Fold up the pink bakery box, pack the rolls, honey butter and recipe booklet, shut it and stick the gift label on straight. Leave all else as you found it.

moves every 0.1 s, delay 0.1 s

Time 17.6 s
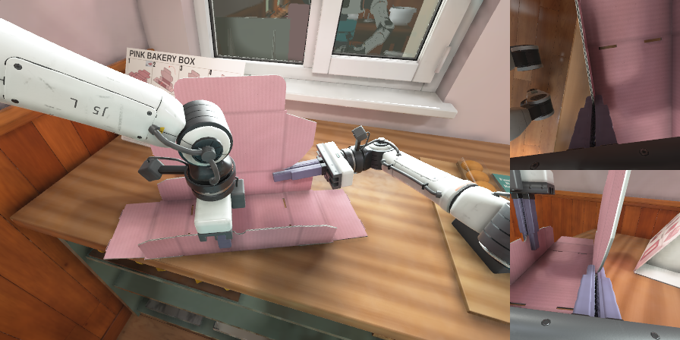C540 R511598357402517490491504600003e593569293 L485604314501600508491492599003e426498283

hold
L498507503
L498506503
L499498500501500499500
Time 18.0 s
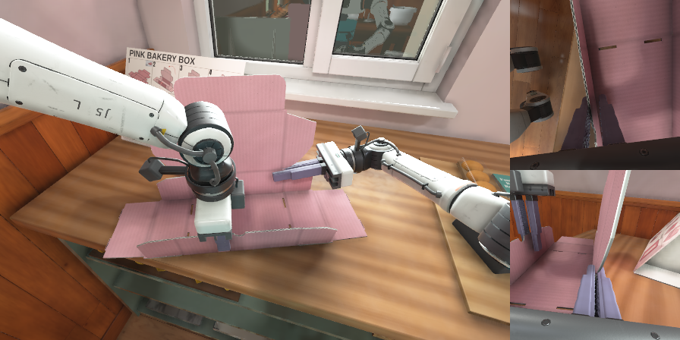C541 R511598357402517491491504600003e593569293 L484605314499600508491492599025e426498283

L496472495501500493500e475485483
L490452492501501487500e450482470
L483459486500501479500e430495463
L478477481500501474466e417516458
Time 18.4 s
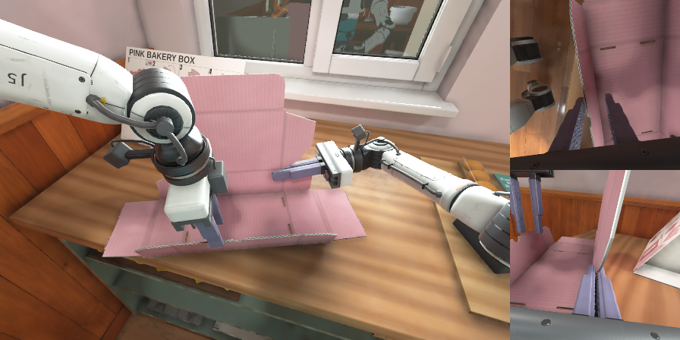C541 R511598357402517491491504600003e593569293 L480590310519598509490492599034e407493272

L477490480500501472500e418534454
L478497480500501472500e426549451
L478502481500501472500e437560447
L474513486499501473500
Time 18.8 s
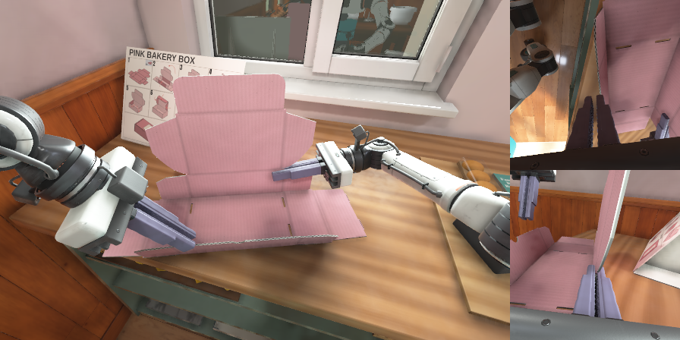C541 R511598357402517491491504600003e593569293 L470588301558581510489496599000e374513250

L469527491499501473500
L467535498500501476500
L469537504501501480500
L478530513501501487500
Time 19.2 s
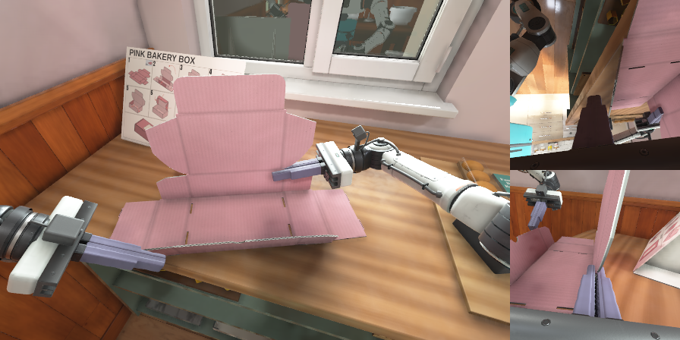C541 R511598357402517491491504600003e593569293 L458599299582557509489500599000e364533235

L487520523
L494511530
L497506534
L508504535
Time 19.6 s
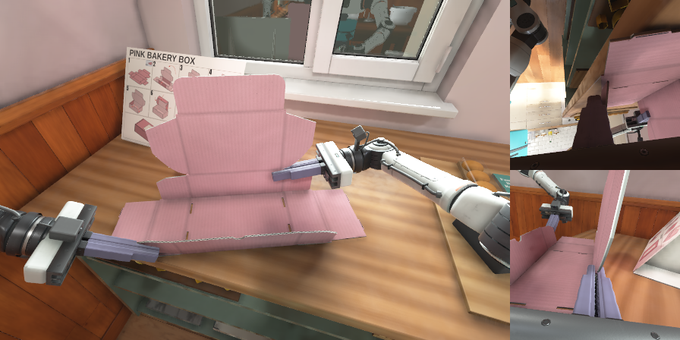C540 R511598358402517491491504600003e593569293 L452606311587549508491500600000e367539244

L521504536
L531501526
L535500515e513498525
L534500503e509496516
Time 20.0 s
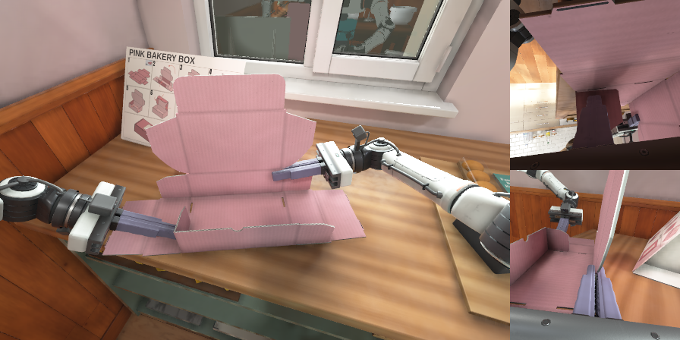C541 R511598357402517491492504600003e593569292 L461607321586550508491500600000e372540255

L530500493e505497509
L522501487
L515500486
L508500491
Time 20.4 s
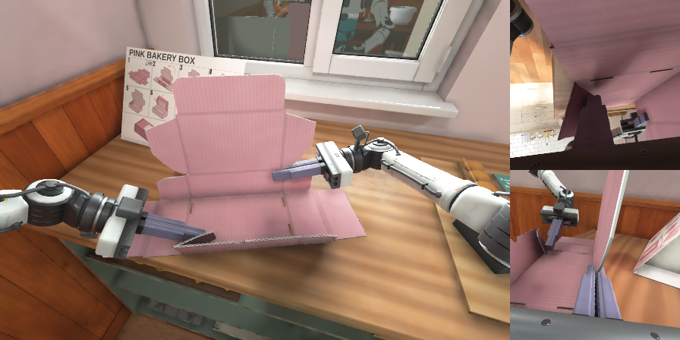C541 R511598357402517490491504600003e593569293 L473607318586551509490500600000e374538260

L501500497
L481496502
L458491506
L444489512
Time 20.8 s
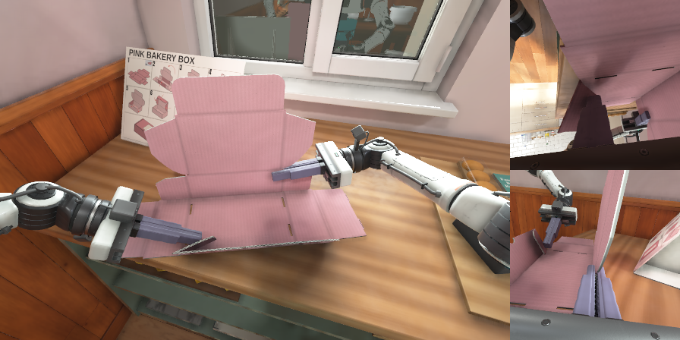C541 R510598357402517490491504600003e593569293 L468605317586550509490500599000e373538257

L442489518e495496489
L447492531500495500500e499497498
L455496545500487500500e502501505
L465500553499486500500e507504515
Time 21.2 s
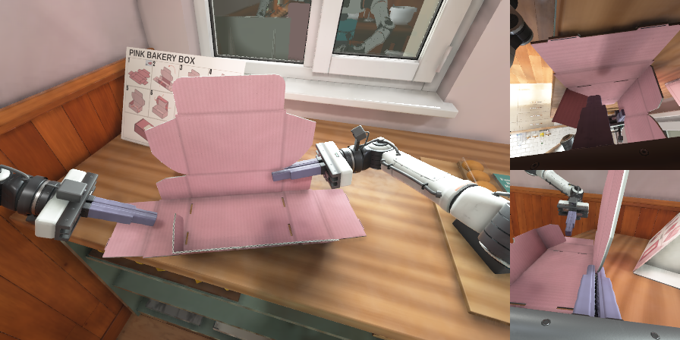C541 R511598357402517491491504600003e593569293 L442601331585550517481500598000e370537252

L475503557500489500500e515505528
L492506552500493500500
L508510543
L523513524
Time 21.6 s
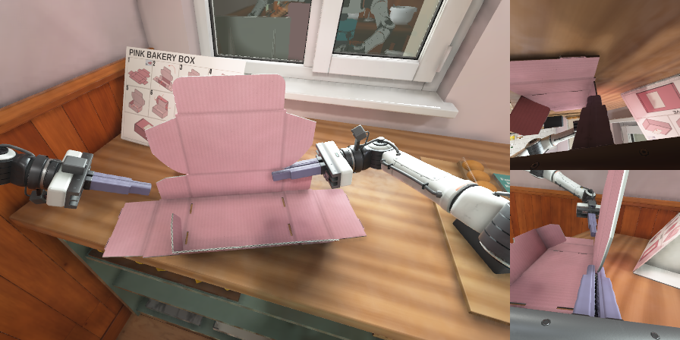C541 R511598357402517491491504600003e593569293 L436602350583550525471501596000e376539262

L535514503
L531510485
L518504473
L517501470
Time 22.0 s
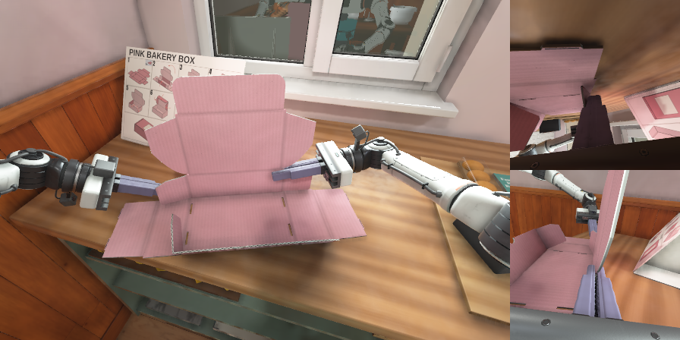C541 R511598357402517489490504599003e592569293 L448606348582550527469500595000e377541263

L529501471e491493487
L536502482e500493501
R500509501500502499500 L536502494
L533501505
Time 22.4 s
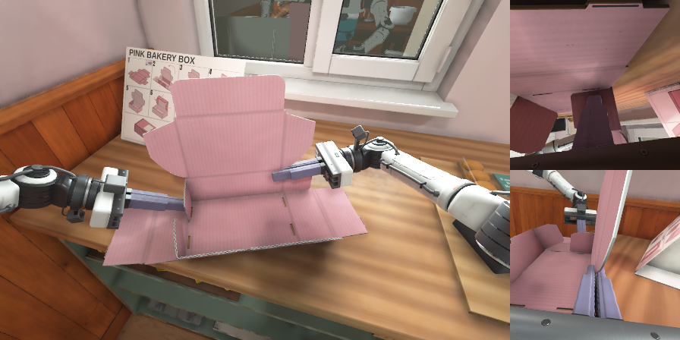C541 R511598357402517489490504599003e592569293 L462607340582550527469500595000e376539263

R500509501 L528500514
L519500518
L511500517
L505500512
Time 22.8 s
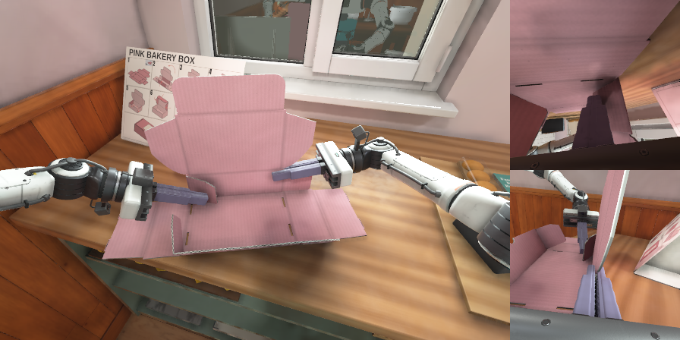C541 R511598357402517490491504600003e593569293 L471607346582550526470500595000e382540270

L500500505
L482497495
L460491487
L453490482500504502500e481489474
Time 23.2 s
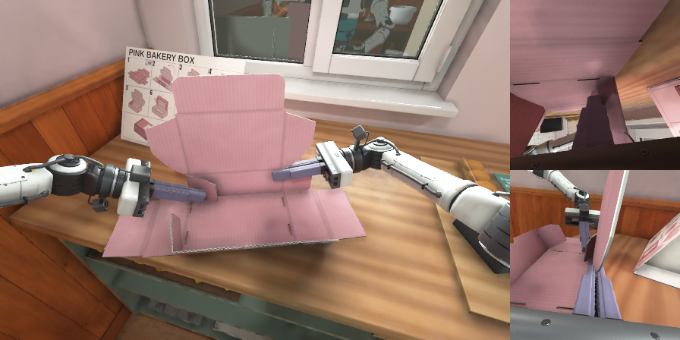C541 R510598357402517491491504600003e593569293 L466605345583550526470500595000e381539269

L459494480499510505500e490488486
L465496481498513506500e496489493
L465496480498514507500
L475497486498510505500
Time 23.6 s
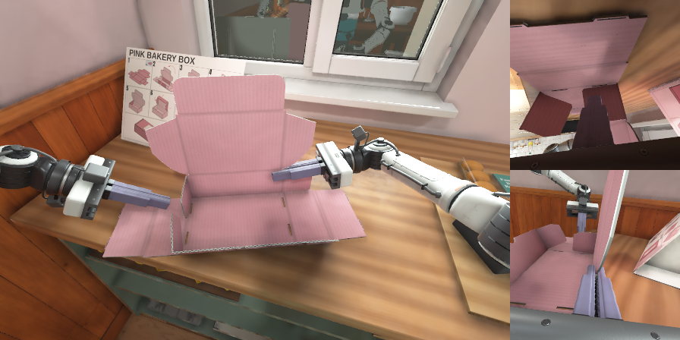C541 R511598357402517491491504600003e593569293 L446602335581557512486499599000e375534261

L490499495499504502500
hold
L500501500
L499501500500500500540
L483501489499501505540
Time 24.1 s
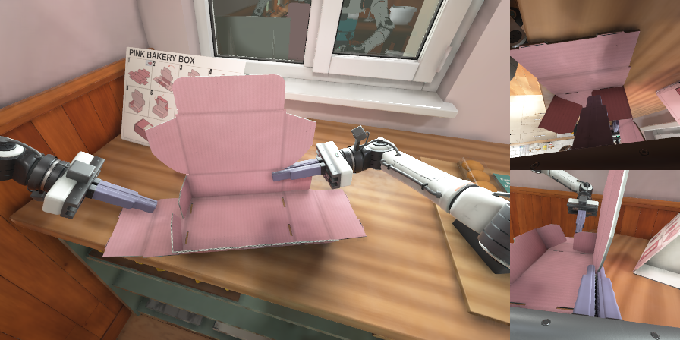C541 R511598357402517491491504600003e593569293 L443601334580559508490500599000e375534260

L461501473498501512540
L449501465499500515540e480492459
L448502462498501515540e481502455
R501506500500500503500 L456505460498501511540
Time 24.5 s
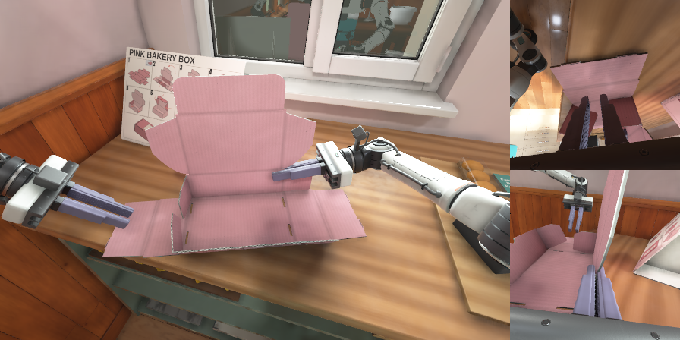C541 R511598357402517491491504600003e593569293 L429602324571570508490499600029e369531249

R504501500500500507500 L469508458499501505540
R505498500499500510500 L483507470499501501540
R506495501499500513500 L494503487499500500524
R505497501499500510500 L508501499
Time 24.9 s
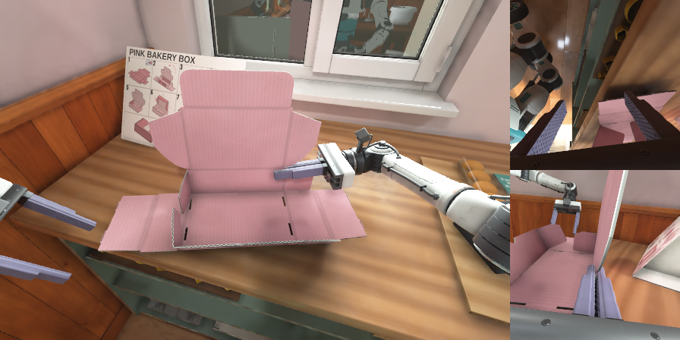C541 R512596357401509490491504599003e591571293 L415604308564576507491499600108e364534231

R502501500500501506500 L521501503
R501503499 L527500503
R501504499500500502500 L528500503
R499507499500500498500 L523496503
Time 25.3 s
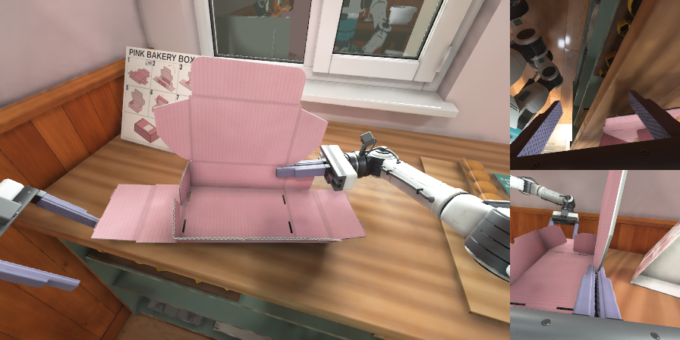C541 R513595358400502491491503600003e590572292 L423604308564577506490500600112e364534233

R495510498501500494500 L518489502
R494511498501500492500 L515485501503500501500
R494511499501500491500 L516485499506500501500
R496510499500500492500 L519482499508500501500
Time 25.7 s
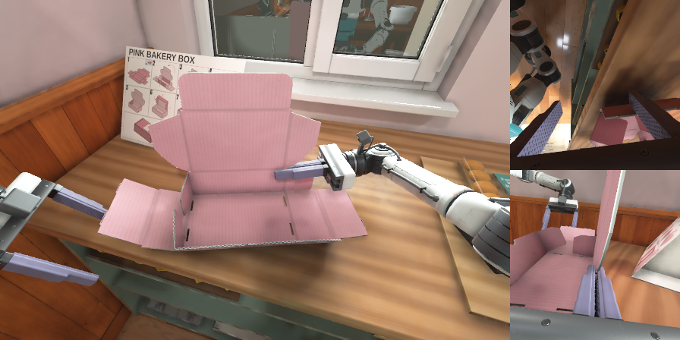C541 R511597357401512491491503600003e592570292 L431599308563577509490497599112e364533232

R498510499 L522479500510500502500
R499509500 L526479500512499503500
L528483500513499503491e499496492
L529488501513499503500
